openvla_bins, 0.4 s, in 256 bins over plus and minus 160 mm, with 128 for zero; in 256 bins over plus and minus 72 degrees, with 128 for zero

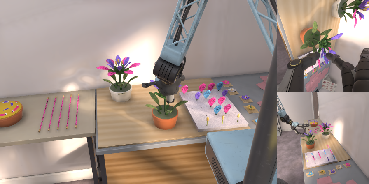R 130 -11 1212, 10 25 96, -14 -96 26, 17, tips 0 -21 176, 30 123 159, 0 19 178, -30 121 160. Camera 864, -3 -86 -51

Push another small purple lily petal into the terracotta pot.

127 127 122 128 128 128 29 128 128 128 128 129 127 128 128 128 128 128 128
